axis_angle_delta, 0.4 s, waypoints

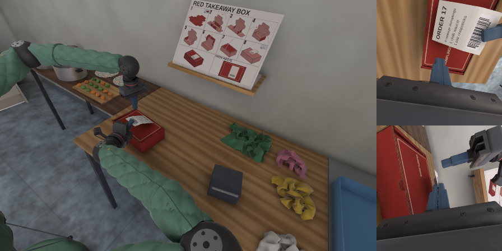R 708 -2 930, 86 49 -12, 14 0 99, 0. L 784 72 946, 0 -1 -100, -100 1 0, 0. Base. Camera 394 -572 1475, 60 45 -66, 66 -75 8

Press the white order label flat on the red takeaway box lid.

right position: 0.1 -0.1 -3.0; rotation: -0.03 0.05 1.00 1.0; gripper: 0.0
left position: 0.6 -5.1 -2.0; rotation: -0.08 0.04 1.00 1.4; gripper: 0.0
base: 0.0 0.0 0.0
